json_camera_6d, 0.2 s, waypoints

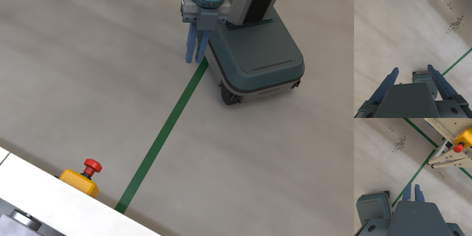R 36 -131 623, -12 58 81, -99 2 -16, 10. L 920 -116 708, -9 42 90, -95 25 -21, 80. Camera 1499, 9 -42 -90
{"right": {"position": [0.036, -0.131, 0.623], "rotation": [0.106, 0.814, -0.571, -0.988, 0.019, -0.156], "gripper": 0.010}, "left": {"position": [0.920, -0.116, 0.708], "rotation": [0.314, 0.872, -0.376, -0.945, 0.250, -0.209], "gripper": 0.080}}

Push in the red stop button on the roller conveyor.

{"right": {"position": [-0.040, -0.089, 0.581], "rotation": [-0.101, 0.673, -0.733, -0.975, -0.213, -0.061], "gripper": 0.000}, "left": {"position": [0.921, -0.116, 0.708], "rotation": [0.313, 0.872, -0.377, -0.945, 0.249, -0.210], "gripper": 0.080}}
